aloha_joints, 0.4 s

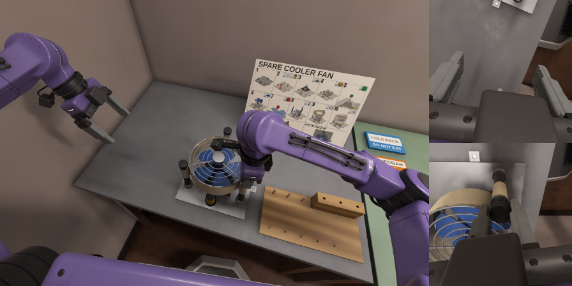R joints 67 30 110 120 -51 -136 -136, 373 -47 178, -1 0 -100, -100 -4 1, 27. L joints 127 82 64 110 -29 -106 -28, 440 329 274, 1 -38 -93, -100 -2 0, 94. Torso joints 773. Base. Head 8 54. Camera 123 10 680, 58 8 -81, 13 -99 0
[2.209, 1.439, 1.113, 1.914, -0.511, -1.848, -0.489, 1.00, 1.174, 0.518, 1.924, 2.099, -0.897, -2.376, -2.367, 0.29, 0.773, 0.000, 0.000, 0.000, 0.134, 0.942]

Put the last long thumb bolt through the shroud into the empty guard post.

[2.209, 1.438, 1.113, 1.913, -0.511, -1.848, -0.488, 1.00, 1.167, 0.525, 1.909, 2.100, -0.934, -2.345, -2.293, 0.21, 0.773, 0.000, 0.000, 0.000, 0.134, 0.942]
